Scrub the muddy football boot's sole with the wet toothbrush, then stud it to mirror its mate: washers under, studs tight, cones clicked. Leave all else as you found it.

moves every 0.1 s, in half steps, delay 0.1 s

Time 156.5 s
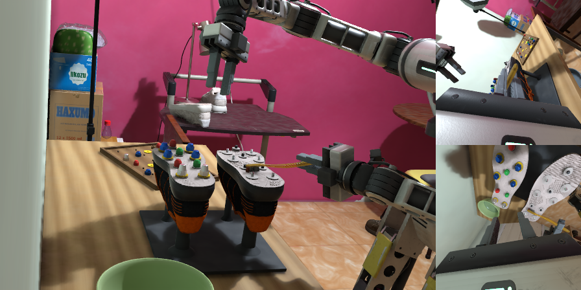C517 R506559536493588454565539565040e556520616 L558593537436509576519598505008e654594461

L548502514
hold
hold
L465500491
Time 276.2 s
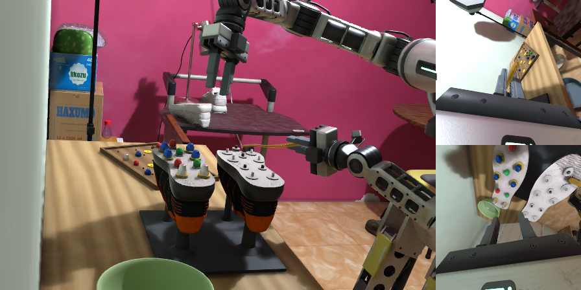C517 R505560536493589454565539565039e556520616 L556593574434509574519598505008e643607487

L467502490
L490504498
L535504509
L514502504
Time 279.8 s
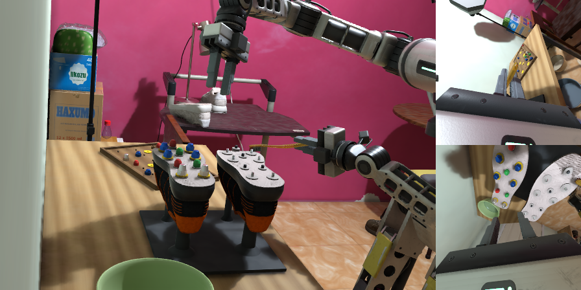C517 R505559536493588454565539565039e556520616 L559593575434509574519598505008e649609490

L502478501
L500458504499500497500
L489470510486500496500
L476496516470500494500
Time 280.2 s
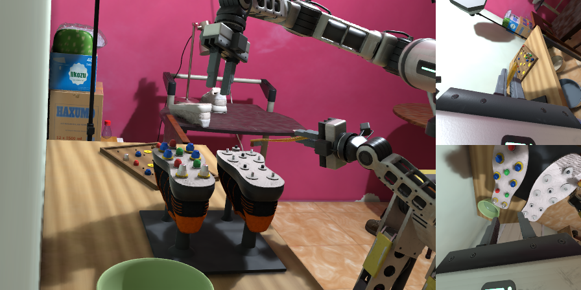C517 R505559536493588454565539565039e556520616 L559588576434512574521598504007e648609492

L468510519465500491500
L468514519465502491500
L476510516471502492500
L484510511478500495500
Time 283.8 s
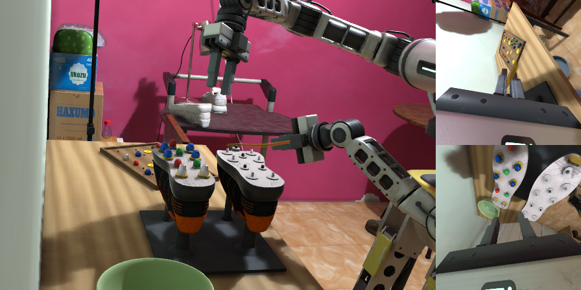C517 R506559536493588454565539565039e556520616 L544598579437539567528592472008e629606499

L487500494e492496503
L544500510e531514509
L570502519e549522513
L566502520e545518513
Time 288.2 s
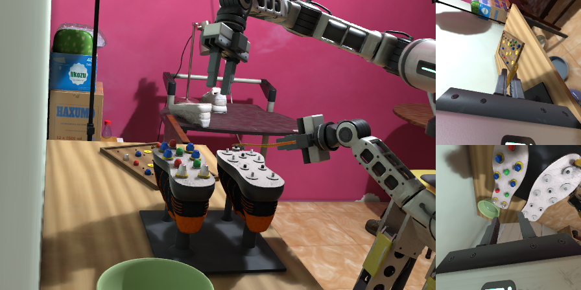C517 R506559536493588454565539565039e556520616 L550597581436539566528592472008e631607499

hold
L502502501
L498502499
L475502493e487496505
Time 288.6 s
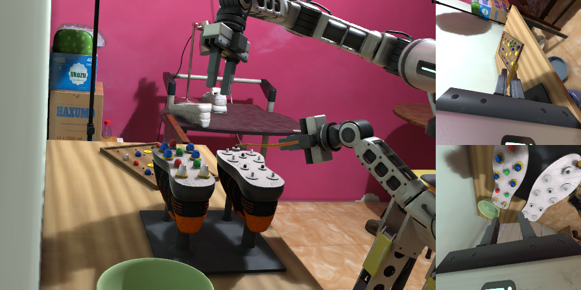C517 R505559536493588454565539565039e556520616 L551597581436539566528592472008e633607499

L445502485501498498500
L429502478
L437502479
L489500495
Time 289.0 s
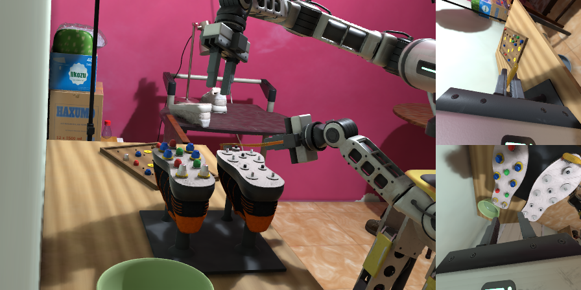C517 R505559536493588454565539565039e556520616 L540598578436539566528592472008e627605499

L545500513
L572502520
L566502518
L514502504
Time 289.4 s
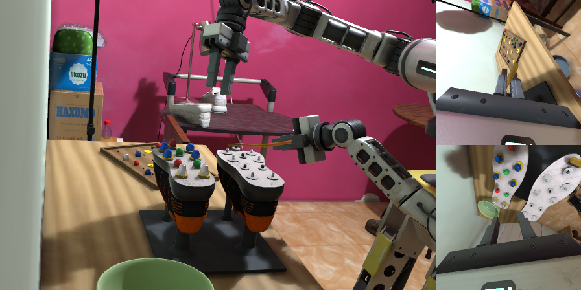C517 R506559536493588454565539565039e556520616 L548597580435539566527592472008e630606499

L457502488e471490501
L427502477
L434502480
L487500494
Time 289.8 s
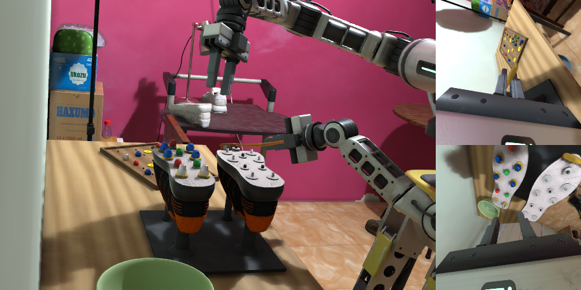C517 R505559536493588454565539565039e556520616 L540598578436539566528592472008e627605499

L545500513
L574502521
L566502518
L514502504
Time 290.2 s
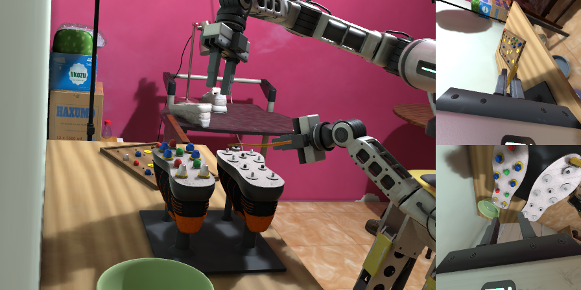C517 R506559536493588454565539565039e556520616 L548597580435539565528592472008e630606499

L457502488
L429502478e454480495
L434502480
L487502494
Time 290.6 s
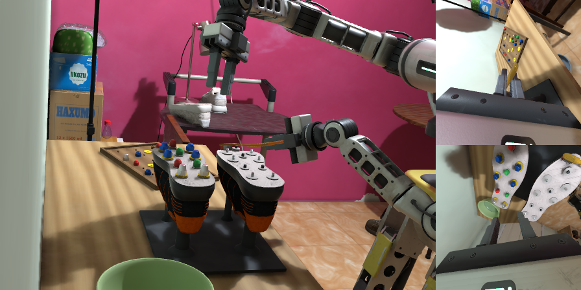C517 R505559536493588454565539565039e556520616 L540598578436539566528592472008e626605498

L545500511
L574502521
L567502520
L514502504
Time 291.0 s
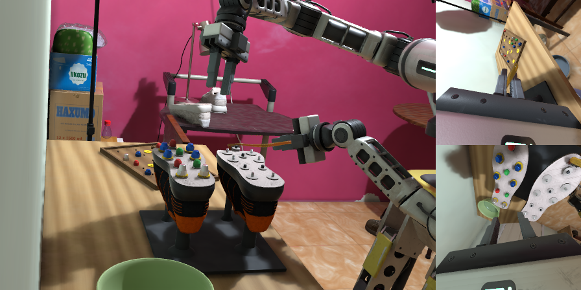C517 R506559536493588454565539565039e556520616 L548598580435539565528592472008e630606499

L457502488
L429502478e452480495
L435500478e459482500
L487500494
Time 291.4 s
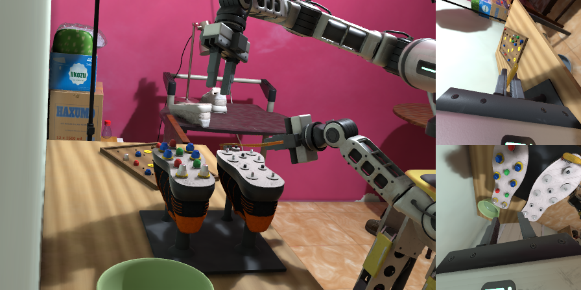C517 R505559536493588454565539565039e556520616 L540598578436539566528592472008e627605498

L545500513
L570502519
L566502518
L539502510
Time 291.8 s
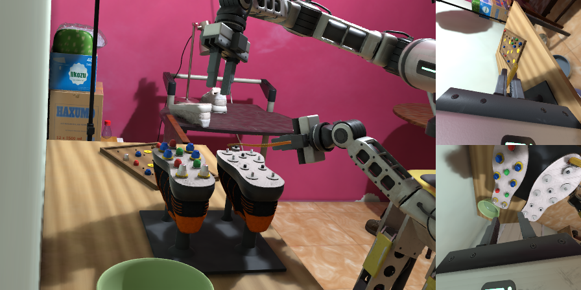C517 R506559536493588454565539565039e556520616 L548597580435539566527592472008e630606499

L514502504
hold
L502502501
hold
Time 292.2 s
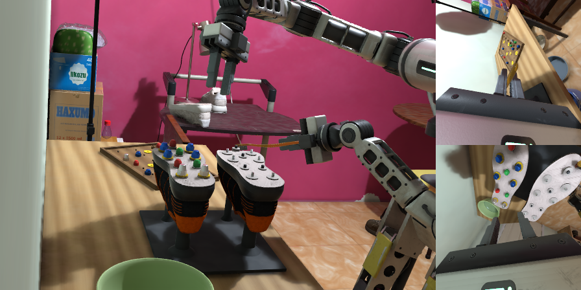C517 R505559536493588454565539565039e556520616 L551597581435539566527592472008e633608500

hold
Le507504514
Le516508529
Le522510536
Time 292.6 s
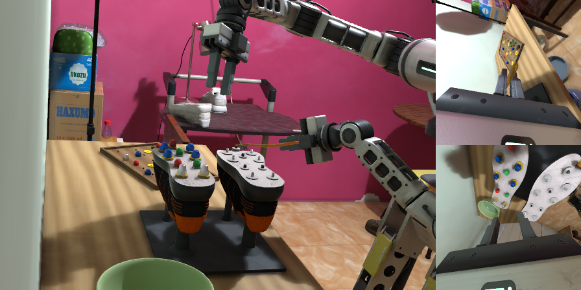C517 R505559536493588454565539565039e556520616 L551597581435539566527592472007e634608501

L486502496e505504528
L461502490e471490501
L436502481
L427502477
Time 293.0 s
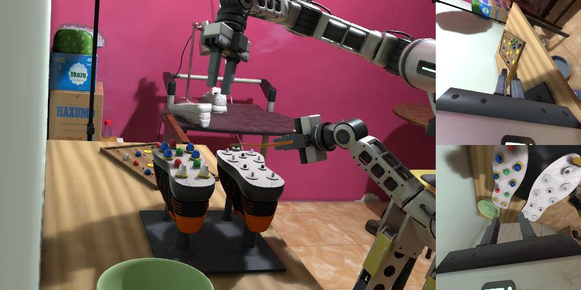C517 R506559536493588454565539565039e556520616 L546597580436539566528592472008e634608504

hold
L518500503
L563500516
L578502521
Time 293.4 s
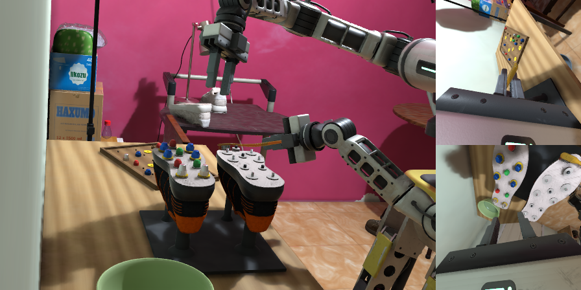C517 R505559536493588454565539565039e556520616 L542597578435539566528592472008e628606502

L543502512
L482502497
L437502484e457486499
L424502478
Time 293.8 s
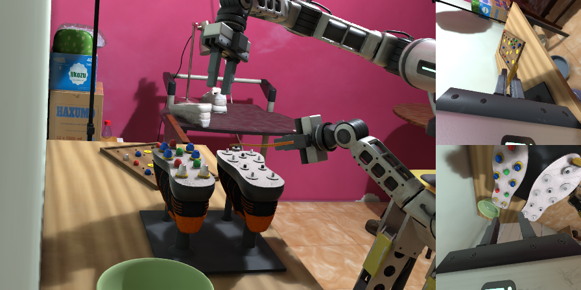C517 R506559536493588454565539565039e556520616 L546598580436539566527592472008e633608503

L458500486
L518500503
L561500515
L572502520
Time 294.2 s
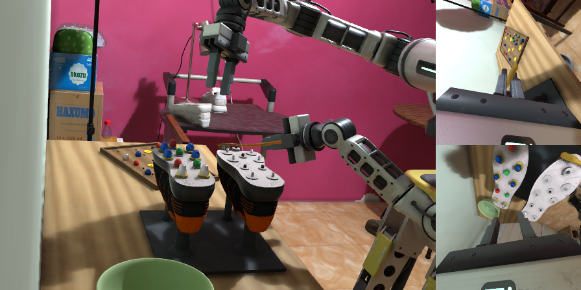C517 R505559536493588454565539565039e556520616 L542597578435539566527592472008e628606502

L555490515
L525470507
L504462511506498501500e495500522
L497472523517498505500e510504526
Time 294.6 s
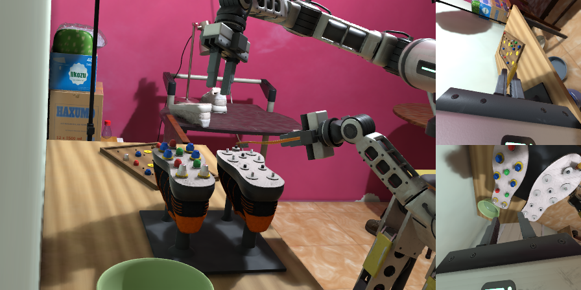C517 R505559536493588454565539565039e556520616 L551593581435539565529592473007e635609504

L496484529525496507500
L496486529527496507500
L494488528525496508500e512502503
L495490526523496508500e501500494
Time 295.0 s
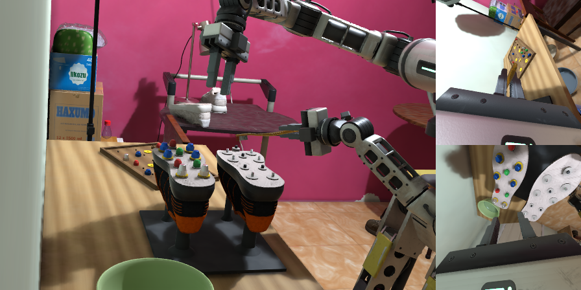C517 R505559536493588454565539565039e556520616 L550590587432524569525596491007e638610510

L498492521521498507500e500500496
L499494517517498505500e502502501
L500494511512498503500e501500503
hold
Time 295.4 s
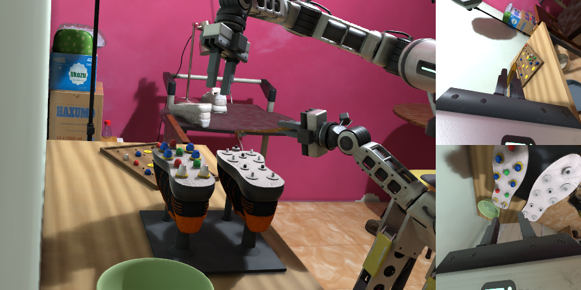C517 R505559536493588454565539565039e556520616 L549588591430511570520598505007e639610509

L499500502
hold
hold
hold
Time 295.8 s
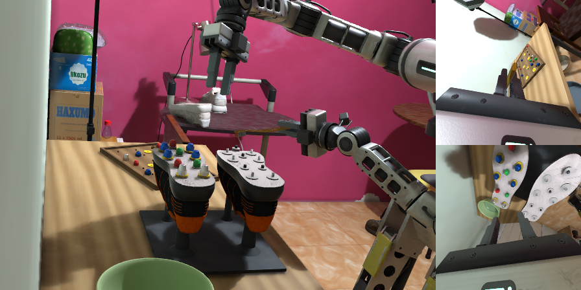C517 R505559536493588454565539565039e556520616 L549588592430510570520598507007e639610509

R500496511496516494490
R501490522491534485500
R502482536484550476500
R501478542481562468500
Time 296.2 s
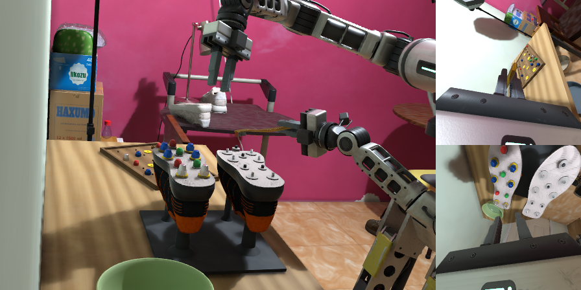C517 R506558538491587452574537555029e556519620 L549588592430510570520598507007e638610509

R502478546480566465500
R502478546479564463500
R502478546477562462500
R502478546475562461500e519490561
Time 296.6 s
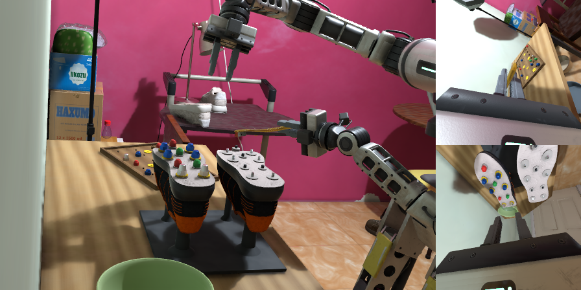C517 R506553549488581443599516502029e558518634 L549588592430510570520598506007e638610509

R503478547477562457500
R503478547477560457500 L500496500
R502478545475558457500 L495474496
R502478545474558454500 L488446493
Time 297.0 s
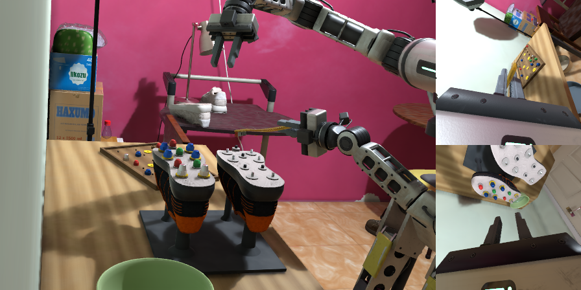C517 R506548559484575435589482457029e563516647 L549587591430510570520598506007e638610509

R502478546473556451500 L478418486
R502478546473554451500 L472402479502500496500
R503480547473552451500 L474414480513494480500e439478519
R506480546472550449500 L479432484525488463500e450478531
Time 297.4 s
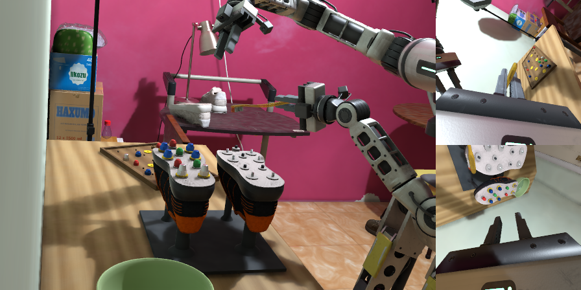C517 R507543570481567428551444434029e568517657 L544569588430511570524597508007e629607511

R510482548472550449500 L482444486532484451500e451474527
R512486549470548448500 L482452486537480444500e445466516
R518492545469546445500 L482456486540478443500e443464510
R524498541470544443500 L480458485542476444500e443460510
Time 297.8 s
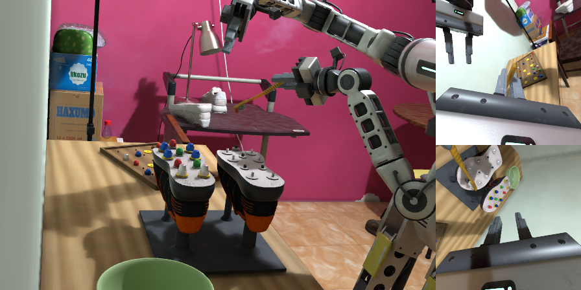C517 R509539580478558422498420441029e575519667 L540557585427521565554576536007e617600516

R532508531470544443500 L477460482541472446500e445458507
R537520520470542443500 L473464477540470448500e446454498
R539528506468540443500 L467474475542470448500e450454485
R537530496466538442500 L461486470542468448500e454454471
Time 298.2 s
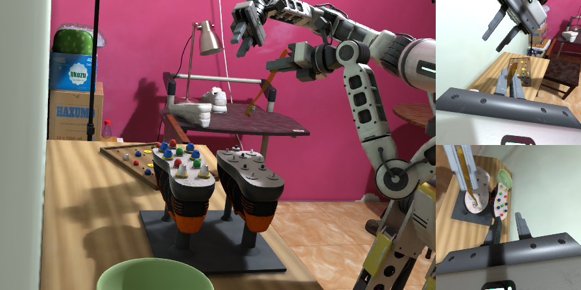C517 R516542586474550417447421469029e585523677 L535549580425532558566534567007e605591517

R535532489467536440500 L458500466541466450500e461458464
R535534485465534439500 L460510467542464453500e469462460
R533534479465532439500 L464516472540464458500e477468462
R531534479465530439500 L470518474533468464500e482474466
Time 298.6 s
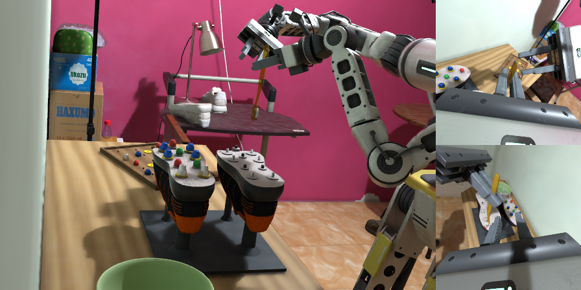C517 R524549583471540413413451506029e591528682 L526549573425543550549487586007e596582510

R528530481468526443500 L476516479525476472500e488480473
R527526483472522449500 L484512487517482481500e491484481
R521520487477516462500 L493506495508490491500e496492489
R512516488485510474500
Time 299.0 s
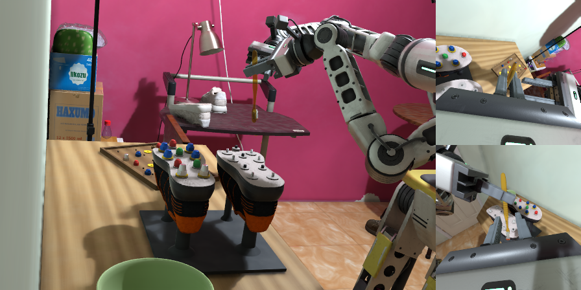C517 R530556579469532410405493530029e593531683 L522552570425549545530464588007e593577504

R495516467492504488500
R484520445
R483516449500500500500
R489510469
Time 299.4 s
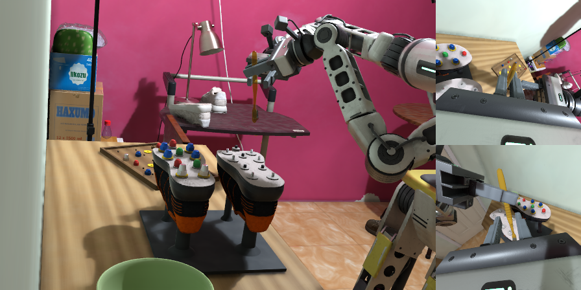C517 R529559573469530410406503533029e588530680 L522552570425549545529464588007e593577504

R497504488
hold
hold
R500500500500500500470
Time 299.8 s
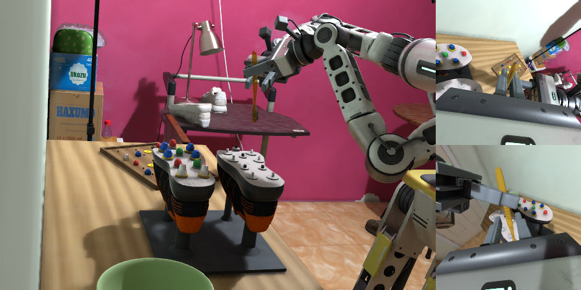C517 R528560568469530410406503533029e584529677 L522552570425549545530464588007e593577504

hold
hold
hold
hold
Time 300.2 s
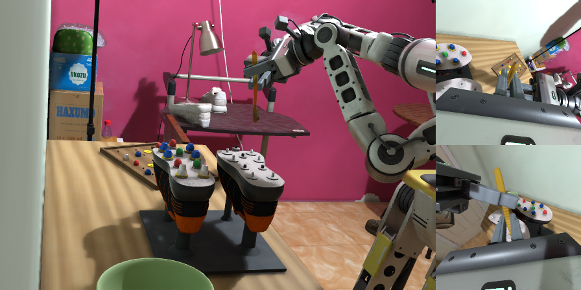C517 R528560569469529410406503534010e584529677 L522552570425549545530464588007e593577504

hold
L498500499502500501523
hold
hold
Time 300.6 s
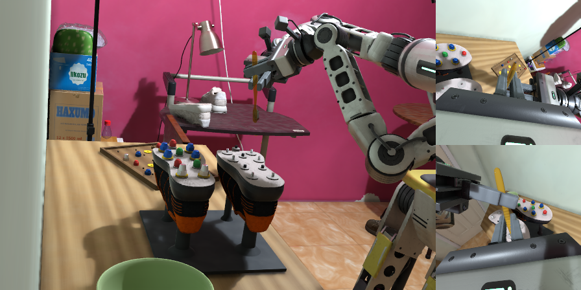C517 R528560568469530410406503534010e584529677 L522552570425549545530463588022e593577504

hold
L508496497
L521486487
L536476478
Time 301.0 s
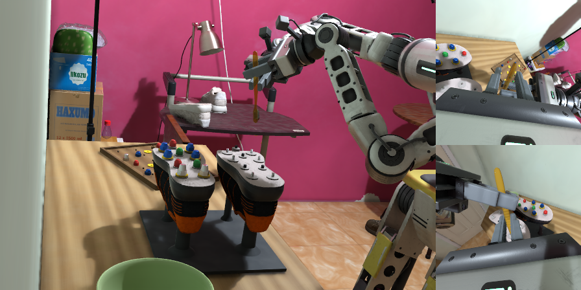C517 R528560568469530410406503533010e584529677 L523552569425548545530463588030e593577503

L544470473
L552484455496500494500
L557512424493498482500e508492436
L560534402490496474500e516482402
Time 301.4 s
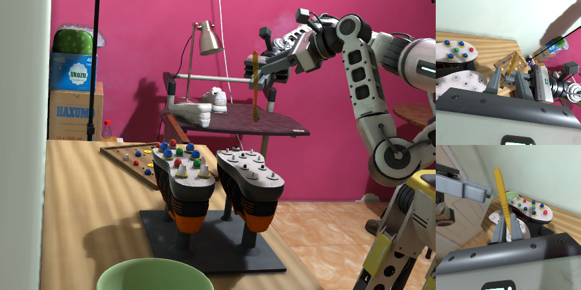C517 R528560569469529410406503533010e584529677 L533548560427552544528464589030e594577499

L563538394489496471500e526474389
L564538397487496470500e535466389
L564538397487496470500e546454383
L563538394488496468500e559450384
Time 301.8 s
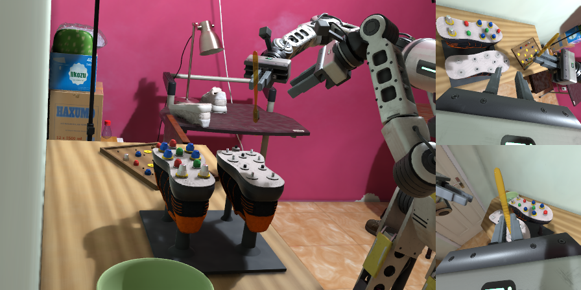C517 R528560568469530410406503533010e584529677 L547556538438569537518467593030e599572476

L563538394488496468500e571454396
L565536395487496470500e579464412
L565536395487494470500e586462422
L565538395487494470500e590468434
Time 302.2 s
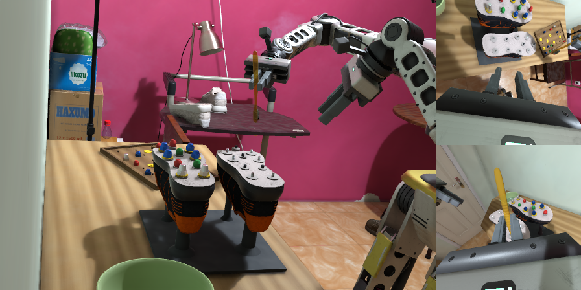C517 R528560568469530410406503533010e584529677 L561564515453584528508473596030e614563453

L565536395487494470500
L565534395486494472500
L565534395486494472500
L566534393486494472500
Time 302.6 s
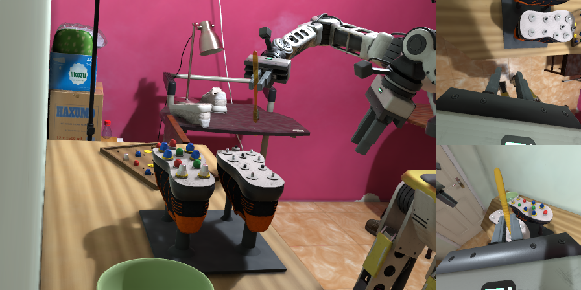C517 R528560568469530410406503533010e584529677 L576572492471594517498482598030e634557441

L565534395486494472500
L563532401485494474500
L557528409486494477500
L547522427489496480500
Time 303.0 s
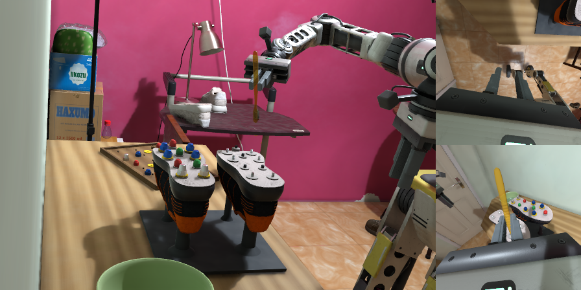C517 R528560568469530410406503533010e584529677 L590579470490599506491493599030e654549436

L534516447491498485500
L521508468493498491500
L508504486
hold
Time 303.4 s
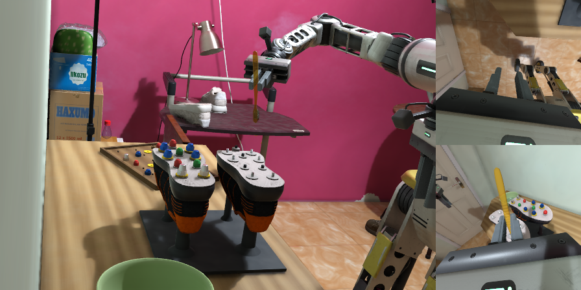C517 R528560568469530410406503533010e584529677 L596582460500600501489499599030e663543436

hold
hold
B501500497
B506500489
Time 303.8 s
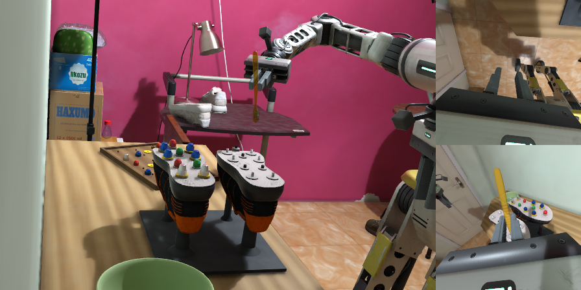C517 R528560568469530410406503533010e584529677 L596582460500600500489500599030e663543436

B512500477
L496500500 B518499464
R497502501 B523499453
R498500504 B528499444
